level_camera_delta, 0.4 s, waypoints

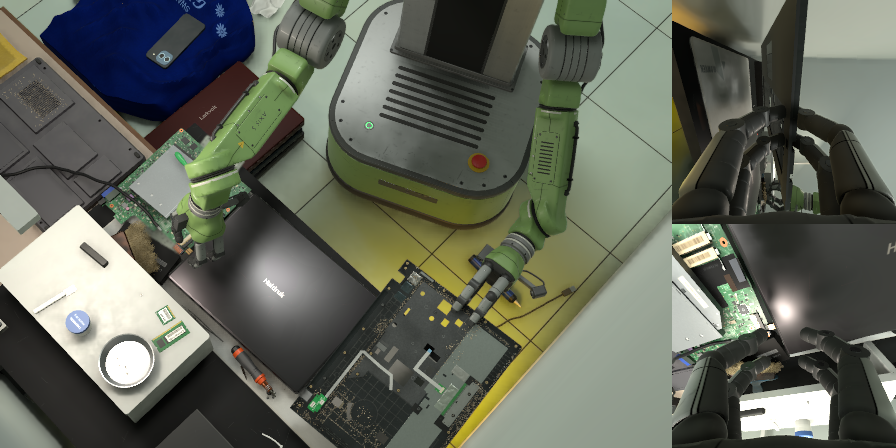R -214 1587 617, -22 97 -13, 51 0 -86, 35, tips 19 -25 147, 18 26 147, -18 25 146, -18 -25 147. L 282 1540 473, -64 -1 -77, 1 -100 1, 0, tips 18 10 147, 18 -4 144, -18 -4 143, -18 10 147. Camera 1671, 3 92 39, 100 -3 0

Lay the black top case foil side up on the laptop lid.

R495498538499534494499t499499500i500499500m500500500r500500500 L470481529494508505500t500470482i500535474m500534475r500460472
